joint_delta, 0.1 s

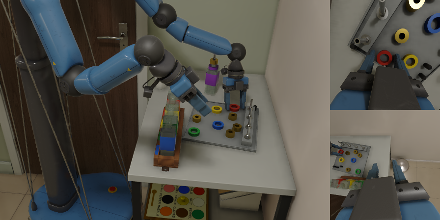R joints 14 16 113 25 -93 -30, 609 -247 291, 60 29 -74, 44 -90 0, 42. L joints 6 36 39 15 -69 -70, 649 220 26, 13 -22 -97, -86 -51 0, 55. Torso joints 825. Base. Camera 771 -1067 807, -26 80 -54, 94 33 2

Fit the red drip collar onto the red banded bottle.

L499500501500500500476 B500500500
